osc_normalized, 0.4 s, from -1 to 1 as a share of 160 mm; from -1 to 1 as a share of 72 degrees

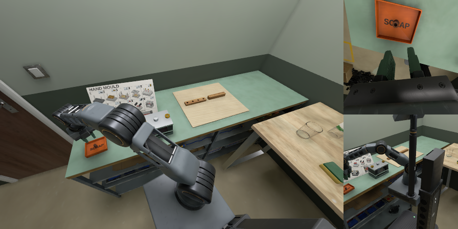R 512 371 146, 5 4 -100, 33 -94 -3, 28. Base. Head -28 48. Camera 10 130 696, 59 -32 -74, -47 -88 0

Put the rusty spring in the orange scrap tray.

[-0.271, -0.218, 0.201, -0.026, 0.038, 0.001, -0.83, 0.000, 0.000, 0.000, 0.000, 0.000]
